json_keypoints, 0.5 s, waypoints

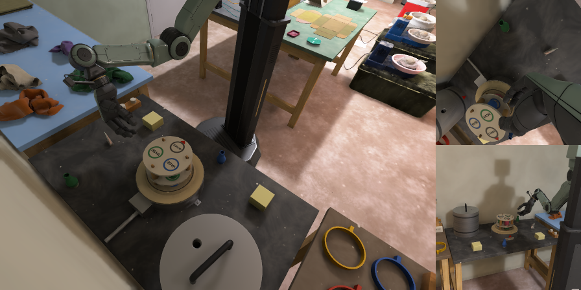R 635 264 230, -45 85 -26, 25 -16 -95, 34, tips 19 30 148, 31 82 150, 8 83 149, -13 48 80. Base. Camera 696 855 816, -38 -51 -78, -85 52 8
{"arm": {"points": [689.8, 161.7, 261.4, 628.7, 268.2, 255.3, 642.1, 259.5, 204.1], "thumb": [19.3, 29.9, 148.5], "index": [31.1, 82.2, 149.6], "middle": [8.3, 83.1, 149.5], "ring": [-13.2, 48.2, 79.5]}, "base": [0.0, 0.0, 0.000]}

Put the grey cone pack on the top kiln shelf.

{"arm": {"points": [748.8, 148.0, 281.0, 670.5, 224.5, 225.0, 705.7, 213.0, 186.0], "thumb": [19.6, 29.1, 148.5], "middle": [8.2, 83.1, 149.4], "ring": [-13.2, 48.9, 79.6]}}
